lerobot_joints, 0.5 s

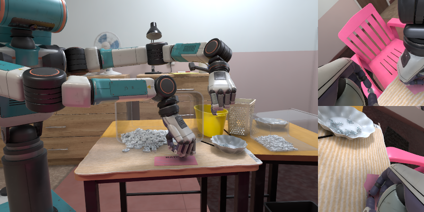R joints 95 -22 -85 49 55 -79 65, 590 273 6, -29 -3 -96, 95 14 -29, 0, tips 17 38 104, 19 58 104, 6 36 86, -9 31 79, -18 32 70. L joints 121 60 -105 73 124 -61 -50, 678 345 137, 0 0 -100, -57 82 0, 0, tips 18 -34 104, 19 -61 105, 7 -33 77, -8 -30 69, -17 -31 61. Torso joints 103. Camera 1015 -254 285, -68 71 -17, 73 69 -2
{"right_j1.pos": 94.7, "right_j2.pos": -22.0, "right_j3.pos": -85.4, "right_j4.pos": 49.4, "right_j5.pos": 54.7, "right_j6.pos": -79.4, "right_j7.pos": 64.9, "right_grip.pos": 0, "right_thumb_x.pos": 17.3, "right_thumb_y.pos": 37.9, "right_thumb_z.pos": 104.2, "right_index_x.pos": 18.8, "right_index_y.pos": 58.3, "right_index_z.pos": 104.2, "right_middle_x.pos": 6.3, "right_middle_y.pos": 36.0, "right_middle_z.pos": 86.4, "right_ring_x.pos": -8.9, "right_ring_y.pos": 31.4, "right_ring_z.pos": 78.7, "right_little_x.pos": -17.8, "right_little_y.pos": 32.2, "right_little_z.pos": 69.9, "left_j1.pos": 120.7, "left_j2.pos": 60.0, "left_j3.pos": -104.6, "left_j4.pos": 73.5, "left_j5.pos": 124.2, "left_j6.pos": -60.9, "left_j7.pos": -50.3, "left_grip.pos": 0, "left_thumb_x.pos": 17.9, "left_thumb_y.pos": -34.2, "left_thumb_z.pos": 104.0, "left_index_x.pos": 18.8, "left_index_y.pos": -61.3, "left_index_z.pos": 104.5, "left_middle_x.pos": 6.7, "left_middle_y.pos": -33.5, "left_middle_z.pos": 76.6, "left_ring_x.pos": -8.1, "left_ring_y.pos": -29.7, "left_ring_z.pos": 68.9, "left_little_x.pos": -17.1, "left_little_y.pos": -30.9, "left_little_z.pos": 61.4, "t1.pos": 102.9}

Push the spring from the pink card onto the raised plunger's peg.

{"right_j1.pos": 95.8, "right_j2.pos": -21.7, "right_j3.pos": -84.4, "right_j4.pos": 50.4, "right_j5.pos": 55.1, "right_j6.pos": -80.7, "right_j7.pos": 65.0, "right_grip.pos": 0, "right_thumb_x.pos": 17.3, "right_thumb_y.pos": 38.6, "right_thumb_z.pos": 103.8, "right_index_x.pos": 18.8, "right_index_y.pos": 57.6, "right_index_z.pos": 104.1, "right_middle_x.pos": 6.3, "right_middle_y.pos": 35.7, "right_middle_z.pos": 85.7, "right_ring_x.pos": -8.9, "right_ring_y.pos": 31.2, "right_ring_z.pos": 78.1, "right_little_x.pos": -17.7, "right_little_y.pos": 32.3, "right_little_z.pos": 70.1, "left_j1.pos": 120.7, "left_j2.pos": 60.0, "left_j3.pos": -104.6, "left_j4.pos": 73.5, "left_j5.pos": 124.2, "left_j6.pos": -60.9, "left_j7.pos": -50.3, "left_grip.pos": 0, "left_thumb_x.pos": 17.5, "left_thumb_y.pos": -37.2, "left_thumb_z.pos": 102.0, "left_index_x.pos": 18.7, "left_index_y.pos": -58.1, "left_index_z.pos": 102.8, "left_middle_x.pos": 6.6, "left_middle_y.pos": -33.4, "left_middle_z.pos": 76.5, "left_ring_x.pos": -7.9, "left_ring_y.pos": -29.9, "left_ring_z.pos": 67.4, "left_little_x.pos": -16.1, "left_little_y.pos": -31.0, "left_little_z.pos": 61.9, "t1.pos": 102.9}
